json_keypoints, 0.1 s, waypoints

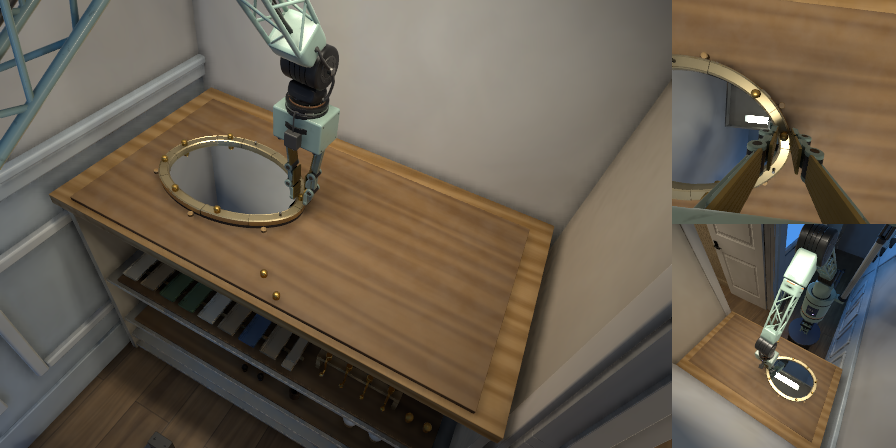R 871 -71 63, 0 0 -100, -2 -100 0, 24. Base. Camera 168 -455 817, 63 25 -73, 47 -88 10
{"arm": {"points": [870.7, -71.1, 183.1, 871.3, -49.3, 63.0, 870.3, -93.3, 63.1]}, "base": [0.0, 0.0, 0.000]}

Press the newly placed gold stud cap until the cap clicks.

{"arm": {"points": [870.9, -70.7, 201.2, 871.2, -49.3, 81.1, 870.1, -93.3, 81.3]}, "base": [0.4, 0.0, 0.000]}
